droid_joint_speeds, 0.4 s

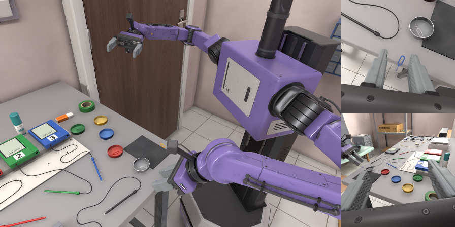R joints 147 94 43 114 -4 -48 116, 506 -262 214, 49 87 -7, 87 -48 12, 94. L joints 119 87 60 129 77 52 -14, 490 235 34, 52 -47 -72, -67 -74 0, 36. Torso joints 616. Camera 607 590 534, -28 -75 -59, -95 32 5

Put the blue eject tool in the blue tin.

[0.00, 0.00, 0.00, 0.00, 0.00, 0.00, 0.00, 0.00, -0.06, -0.18, 0.00, -0.41, 0.86, 0.25, -1.38, 0.62, 0.000]
